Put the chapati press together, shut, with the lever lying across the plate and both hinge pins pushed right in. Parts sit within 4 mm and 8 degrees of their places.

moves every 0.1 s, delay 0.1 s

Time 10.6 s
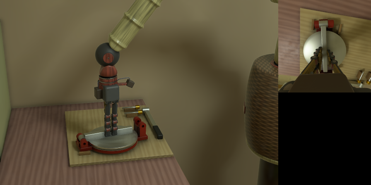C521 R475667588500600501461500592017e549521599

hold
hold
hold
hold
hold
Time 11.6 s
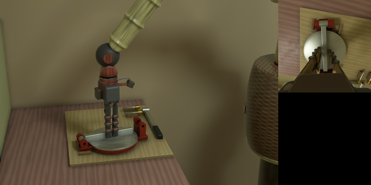C521 R476666588500600500461500592026e548522599

R505468504500499500500
R507471506500496500500
R510480508500491500500
R517484513500483500500
R525485521501476500500
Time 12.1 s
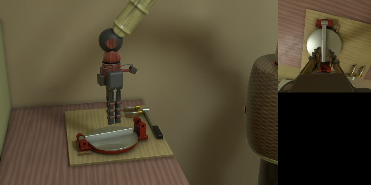C521 R480654591500600500450500586026e554510601

R534491529501470500500
R540498535500465499500
R542506538500463499500
R537509540501463500500
R532513542501463500500
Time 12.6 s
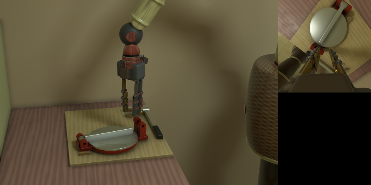C521 R499654609499600500410499543036e562501610

R527513544501464499500
R522512541501468499500
R518511536501472500500
R515509528501478500500
R513508521501483500500
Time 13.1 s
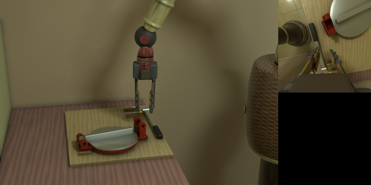C521 R508660626499600501400499494036e563501620

R511507515501489500500
R509507512500493500500
R509509511
R509512511
R506511507
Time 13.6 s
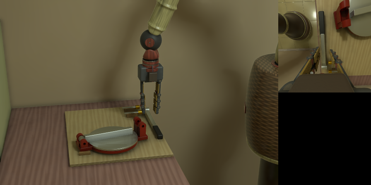C521 R513665633500600501402500479036e563503625

R503507504
R501502501
hold
hold
hold
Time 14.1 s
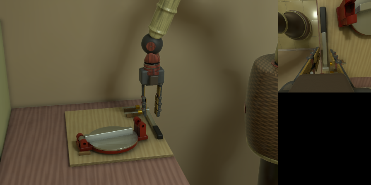C521 R514669634500600501402500479036e562506627

R501503500
R502507499
R502512499
R501512499500500500464
R502510500
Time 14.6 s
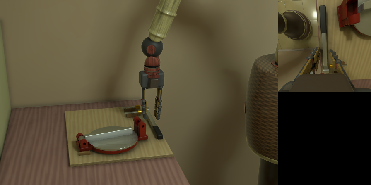C521 R514672634500600501402500480036e561508626

R501505500
hold
hold
hold
R501499501
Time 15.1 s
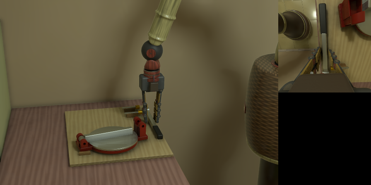C521 R514675634500600501402500480024e559511626

R501499501
hold
hold
hold
R501493501
R501487501
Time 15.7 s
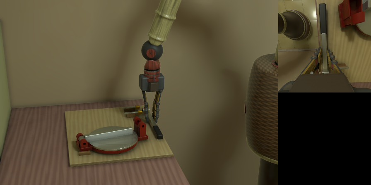C521 R514675634500600501402500480017e559511626

R501476500
R501470498500501500500
R501470497500505500500
R501476496500510500500
R500474491499517500500
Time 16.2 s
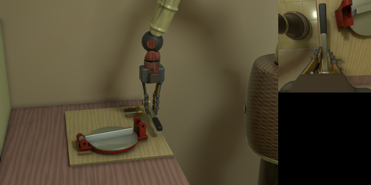C521 R514665633500600501402500482017e564503625

R497470483499524500500
R490471471499531500500
R483479461499535499500
R473487457499537500500
R466493458499537500500
